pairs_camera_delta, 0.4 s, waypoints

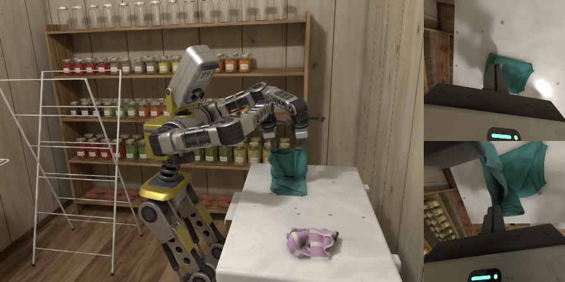R 274 31 1591, 28 80 53, -20 59 -78, 2. L 398 34 1563, 26 82 51, -19 57 -80, 2. Base. Camera 1535, -4 -95 -30

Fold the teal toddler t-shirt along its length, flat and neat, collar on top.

R: position x=+5 y=-11 z=+21 rotation rx=+0.4 ry=+0.1 rz=-0.3 grip=+3 | L: position x=+5 y=-11 z=+21 rotation rx=+0.1 ry=+0.0 rz=+0.0 grip=+3 | base forward=+0 left=+0 turn_left=+0.0
